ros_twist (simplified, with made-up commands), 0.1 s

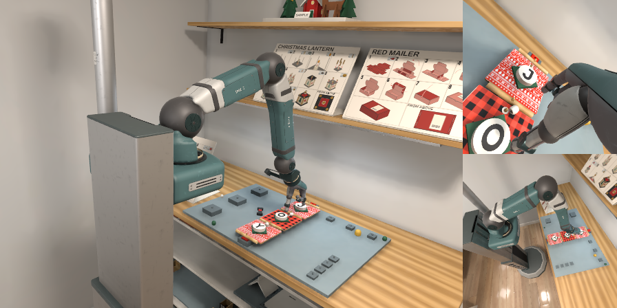R 611 -28 973, 0 0 -100, 100 -8 0, 59, tips 18 -2 125, 14 101 125, 7 44 74. Base. Camera -484 -718 1582, 68 66 -30, 71 -70 5

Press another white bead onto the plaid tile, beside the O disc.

twist: {linear: {x: 0.000, y: 0.000, z: 0.000}, angular: {x: 0.00, y: 0.00, z: 0.00}}
gripper: {position: 0.071}
thumb: {thumb_x: -0.011, thumb_y: 0.001, thumb_z: -0.001}
index: {index_x: 0.001, index_y: 0.010, index_z: -0.005}
middle: {middle_x: 0.000, middle_y: 0.000, middle_z: 0.000}
cmd_vel: {linear: {x: 0.000, y: 0.000}, angular: {z: 0.00}}
